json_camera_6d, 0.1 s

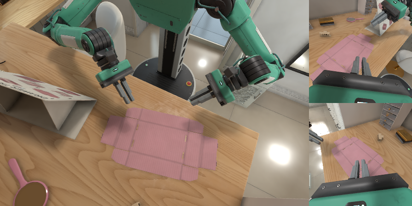R -87 -13 604, 45 86 24, -75 51 -43, 8. L 139 -9 626, -82 45 36, -24 -84 49, 9. Base. Camera 707, 2 -46 -89
{"right": {"position": [-0.087, -0.013, 0.604], "rotation": [0.490, -0.008, -0.871, -0.747, 0.510, -0.425], "gripper": 0.008}, "left": {"position": [0.139, -0.009, 0.626], "rotation": [-0.526, -0.316, -0.790, -0.238, -0.837, 0.493], "gripper": 0.009}, "base": [0.000, 0.000, 0.000]}

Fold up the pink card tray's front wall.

{"right": {"position": [-0.060, 0.024, 0.615], "rotation": [0.505, 0.104, -0.857, -0.762, 0.518, -0.387], "gripper": 0.004}, "left": {"position": [0.127, -0.006, 0.652], "rotation": [-0.601, -0.317, -0.734, -0.111, -0.876, 0.470], "gripper": 0.004}, "base": [0.000, 0.000, 0.000]}
